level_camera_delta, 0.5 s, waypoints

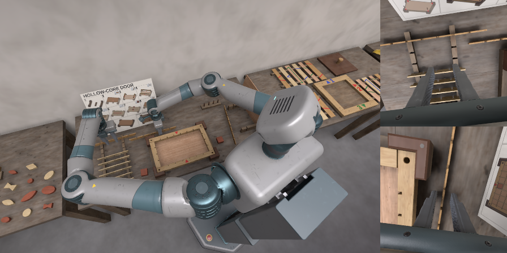R -184 1059 612, 0 100 0, -33 0 94, 30. L -437 962 482, 0 100 0, 94 0 34, 40. Base. Camera 1904, 2 85 52, 100 -2 0

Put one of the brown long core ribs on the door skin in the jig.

R500506500500500500470 L500500501500501501500 B500500500
